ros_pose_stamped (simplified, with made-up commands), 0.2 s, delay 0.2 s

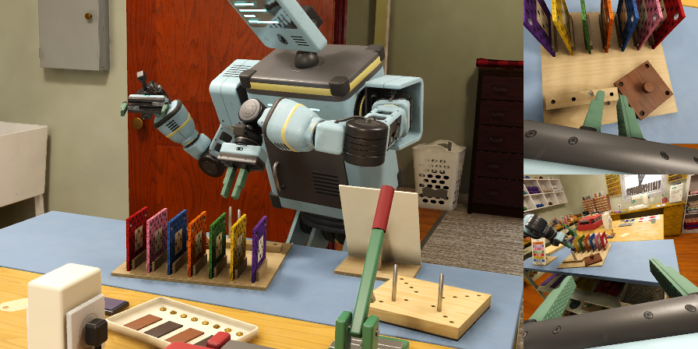R 257 -479 261, 77 62 -17, 63 -78 1, 110. L 491 54 136, 55 7 -83, 10 -100 -1, 20. Base. Camera 1864 1159 548, -79 -58 -20, -60 80 2
right_pose: {position: {x: 0.2573, y: -0.4790, z: 0.2607}, orientation: {x: -0.719, y: -0.257, z: -0.611, w: 0.209}}
right_gripper: {position: 0.1100}
left_pose: {position: {x: 0.4909, y: 0.0538, z: 0.1361}, orientation: {x: -0.956, y: -0.045, z: -0.289, w: 0.021}}
left_gripper: {position: 0.0198}
base: {forward: 0.0000, left: 0.0000, turn_left: 0.000}

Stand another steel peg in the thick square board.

right_pose: {position: {x: 0.2574, y: -0.4792, z: 0.2605}, orientation: {x: -0.719, y: -0.257, z: -0.611, w: 0.210}}
left_pose: {position: {x: 0.4950, y: 0.0544, z: 0.1048}, orientation: {x: -0.956, y: -0.044, z: -0.288, w: 0.020}}
base: {forward: -0.0001, left: 0.0000, turn_left: 0.000}
